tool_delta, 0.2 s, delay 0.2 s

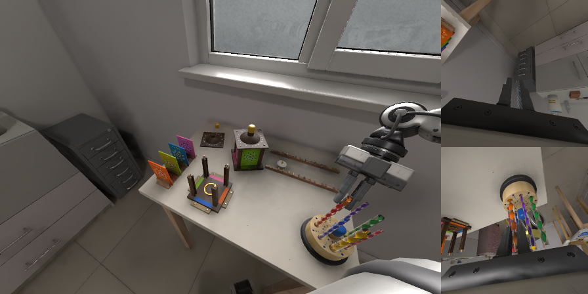R 291 329 167, -44 77 -47, 74 1 -67, 11. L -495 217 150, -15 82 55, -96 0 -27, 12. Base. Camera 472, 0 68 73, 100 0 0

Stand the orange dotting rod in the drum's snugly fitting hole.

R500500500500500500510 L500500500500500500500
